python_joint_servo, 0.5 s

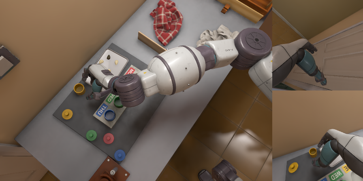R joints 123 12 -87 90 43 -71 118, 863 234 86, 20 53 -82, 93 -37 -1, 38, tips 21 18 153, 21 98 155, 8 54 93. L joints 97 115 -30 134 -124 93 0, 493 656 439, 91 36 -18, 41 -81 43, 119, tips 21 14 152, 30 -130 154, 6 -130 154. Torso joints 277. Base. Camera 551 271 870, 22 -22 -95, -62 -78 4
right.servo_j([2.152, 0.218, -1.515, 1.574, 0.748, -1.243, 2.062])
right.gripper.move(0.038)
right.move_thumb(0.021, 0.018, 0.153)
right.move_index(0.021, 0.098, 0.155)
right.move_middle(0.008, 0.054, 0.093)
left.servo_j([1.691, 2.003, -0.516, 2.331, -2.167, 1.629, 0.009])
left.gripper.move(0.119)
left.move_thumb(0.021, 0.014, 0.152)
left.move_index(0.030, -0.130, 0.154)
left.move_middle(0.006, -0.130, 0.154)
torso.move(0.277)
base.move(0.000, 0.000, 0.000)

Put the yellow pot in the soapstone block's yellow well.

right.servo_j([2.143, 0.155, -1.526, 1.469, 0.721, -1.233, 2.075])
right.move_middle(0.008, 0.055, 0.093)
left.servo_j([1.694, 2.005, -0.519, 2.330, -2.167, 1.625, 0.007])
